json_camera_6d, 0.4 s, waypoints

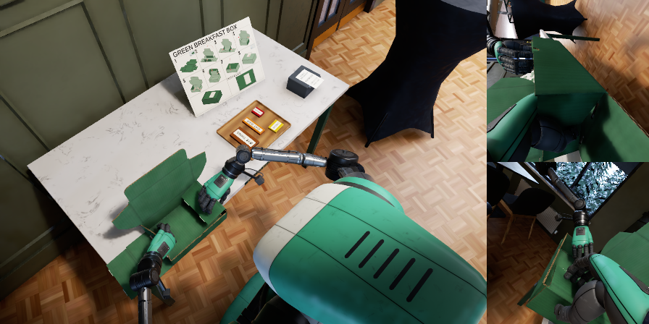R -100 157 1087, -20 66 72, -67 44 -60, 46, tips 15 17 124, 21 77 125, 4 79 126, -12 78 122, -27 79 109. L -297 268 1071, -52 -9 85, -73 57 -38, 0, tips 20 -39 124, 24 -52 123, 8 -50 122, -13 -70 122, -27 -71 109. Base. Camera 1864, 3 -53 -85
{"right": {"position": [-0.100, 0.157, 1.087], "rotation": [0.711, 0.606, -0.357, -0.673, 0.438, -0.596], "gripper": 0.046, "thumb": [0.015, 0.017, 0.124], "index": [0.021, 0.077, 0.125], "middle": [0.004, 0.079, 0.126], "ring": [-0.012, 0.078, 0.122], "little": [-0.027, 0.079, 0.109]}, "left": {"position": [-0.297, 0.268, 1.071], "rotation": [0.452, 0.816, 0.359, -0.726, 0.571, -0.383], "gripper": 0.000, "thumb": [0.020, -0.039, 0.124], "index": [0.024, -0.052, 0.123], "middle": [0.008, -0.050, 0.122], "ring": [-0.013, -0.070, 0.122], "little": [-0.027, -0.071, 0.109]}, "base": [0.000, 0.000, 0.000]}

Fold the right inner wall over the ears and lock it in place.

{"right": {"position": [-0.104, 0.176, 1.116], "rotation": [0.709, 0.606, -0.360, -0.704, 0.580, -0.410], "gripper": 0.047, "thumb": [0.015, 0.016, 0.124], "index": [0.021, 0.077, 0.125], "middle": [0.004, 0.078, 0.126], "ring": [-0.013, 0.078, 0.122], "little": [-0.027, 0.080, 0.109]}, "left": {"position": [-0.295, 0.276, 1.081], "rotation": [0.456, 0.822, 0.341, -0.730, 0.565, -0.385], "gripper": 0.000, "thumb": [0.026, -0.069, 0.109], "index": [0.019, -0.036, 0.115], "middle": [0.006, -0.043, 0.117], "ring": [-0.013, -0.069, 0.122], "little": [-0.028, -0.071, 0.109]}, "base": [0.000, 0.000, 0.000]}
